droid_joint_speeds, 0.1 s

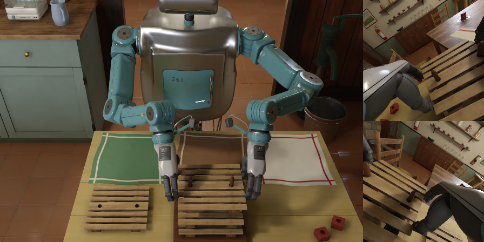R joints 73 3 -37 77 22 -90 46, 663 -41 950, 1 21 -98, 100 -8 -1, 65, tips 10 8 124, 18 88 125, 4 88 125. L joints 90 34 -70 85 56 -73 59, 662 159 952, 1 -20 -98, -100 -9 1, 64, tips 9 -8 124, 18 -89 125, 4 -86 125. Torso joints 229. Base. Camera 1398 -28 1779, -78 0 -62, 0 100 0

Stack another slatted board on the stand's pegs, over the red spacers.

[-0.06, 0.01, -0.02, 0.01, -0.03, 0.05, 0.01, 0.30, 0.000, 0.000, 0.000, 0.000, 0.000, 0.000, 0.000, 0.000, 0.000, -0.04, 0.00, -0.01, 0.00, -0.04, 0.03, 0.01, 0.31, 0.000, 0.000, 0.000, 0.000, 0.000, 0.000, 0.000, 0.000, 0.000, 0.000, 0.000, 0.000, 0.00]
